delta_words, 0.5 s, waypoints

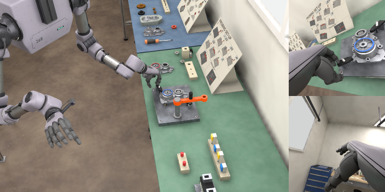R -306 868 772, 59 44 -67, -7 -80 -59, 96, tips 15 -12 123, 26 105 124, 5 106 125, -16 106 122, -40 102 103. L -32 1250 1517, 1 100 0, -83 0 -56, 33, tips 14 -23 124, 23 -71 125, 5 -71 125, -11 -40 66, -27 -37 59. Base. Camera 1333, -5 66 75, 100 7 0

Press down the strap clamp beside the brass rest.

R right 0 tipaway 0 L left 6 up 4 near 1 ccw 1t500501500i500500500m500501500r500500500l500500499 B500500500
